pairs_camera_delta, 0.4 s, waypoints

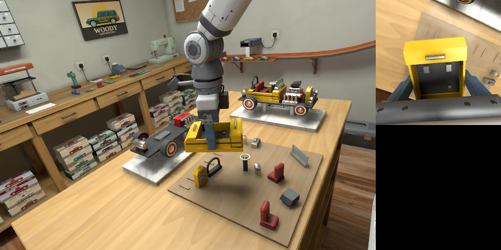R 69 26 581, 15 89 43, 20 -45 87, 92. Camera 451, -15 -89 -43

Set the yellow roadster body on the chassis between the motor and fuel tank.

position x=-84 y=-51 z=+64 rotation rx=-4.5 ry=-26.8 rz=-12.8 grip=-10
